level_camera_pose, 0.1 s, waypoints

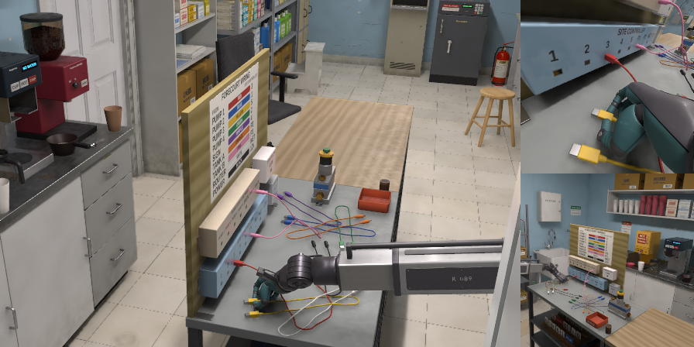R 3 1032 1453, -46 88 -7, -10 3 99, 0, tips 18 36 103, 20 59 103, 7 32 75, -8 28 69, -16 30 59. Base. Camera 1028, 1 40 92, 100 -2 0
R501758613454588493490503599000t500500500i500500500m500500500r500500500l500500500 B500500500

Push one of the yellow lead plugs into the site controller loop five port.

R501756613454588494491502600000t502515490i502486491m500500496r500500496l500501499
